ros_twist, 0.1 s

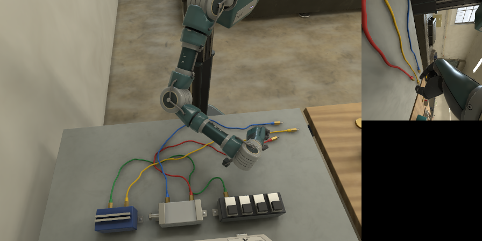R 455 -218 71, 44 58 -69, -78 62 2, 10, tips 15 29 124, 15 65 125, 6 43 74, -10 40 66, -21 39 60. Base. Camera 535 -727 910, -40 35 -85, 70 71 -4

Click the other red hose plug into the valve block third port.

twist: {linear: {x: 0.004, y: 0.072, z: -0.029}, angular: {x: -0.01, y: -0.07, z: 0.63}}
gripper: {position: 0.010}
thumb: {thumb_x: 0.000, thumb_y: 0.000, thumb_z: 0.000}
index: {index_x: 0.000, index_y: 0.000, index_z: 0.000}
middle: {middle_x: 0.000, middle_y: 0.000, middle_z: 0.000}
ring: {ring_x: 0.000, ring_y: 0.000, ring_z: 0.000}
little: {little_x: 0.000, little_y: 0.000, little_z: 0.000}
cmd_vel: {linear: {x: 0.000, y: 0.000}, angular: {z: 0.00}}
